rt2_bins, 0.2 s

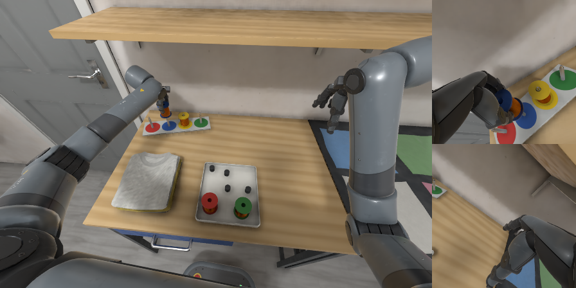R 557 -252 1092, 0 0 -100, 100 0 0, 96, tips 17 -13 122, 29 106 123, 6 107 125, -18 107 121. L 727 355 933, 0 0 -100, -99 -16 0, 35, tips 17 -21 123, 26 -73 124, 6 -72 124, -14 -43 56. Base. Head 9 49. Camera 128 12 1402, 65 10 -75, 15 -99 0

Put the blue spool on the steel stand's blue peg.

0 128 128 128 128 128 128 0 128 128 128 128 128 128 128 128 128 128 128 128 128 128 126 128 128 128 203 128 128 128 128 128 128 128 128 128 128 128 128 128 128 128 128 128
